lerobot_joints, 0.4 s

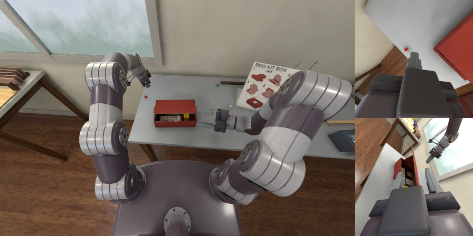R joints 31 5 39 124 -104 -80 -49, 339 -109 227, 33 92 -21, 53 0 85, 59. L joints 2 34 17 68 8 42 -67, 620 191 171, 32 -8 -95, -83 -51 -23, 0. Torso joints 712. Base. Head 0 57. Camera 12 0 724, 54 0 -84, 0 -100 0
{"right_j1.pos": 31.5, "right_j2.pos": 5.0, "right_j3.pos": 38.8, "right_j4.pos": 124.4, "right_j5.pos": -103.7, "right_j6.pos": -80.3, "right_j7.pos": -48.5, "right_grip.pos": 63, "left_j1.pos": 2.3, "left_j2.pos": 34.4, "left_j3.pos": 17.3, "left_j4.pos": 67.9, "left_j5.pos": 7.8, "left_j6.pos": 42.3, "left_j7.pos": -67.0, "left_grip.pos": 0, "t1.pos": 711.5, "forward.pos": 0.0, "left.pos": 0.0, "turn_left.pos": 0.0, "pan.pos": 0.1, "tilt.pos": 57.0}

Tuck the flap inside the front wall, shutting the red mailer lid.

{"right_j1.pos": 24.5, "right_j2.pos": 7.0, "right_j3.pos": 40.0, "right_j4.pos": 122.6, "right_j5.pos": -96.7, "right_j6.pos": -78.7, "right_j7.pos": -49.6, "right_grip.pos": 47, "left_j1.pos": -8.1, "left_j2.pos": 38.1, "left_j3.pos": 18.0, "left_j4.pos": 65.9, "left_j5.pos": 2.9, "left_j6.pos": 40.6, "left_j7.pos": -74.2, "left_grip.pos": 0, "t1.pos": 711.5, "forward.pos": 0.0, "left.pos": 0.1, "turn_left.pos": 0.0, "pan.pos": 0.1, "tilt.pos": 57.0}
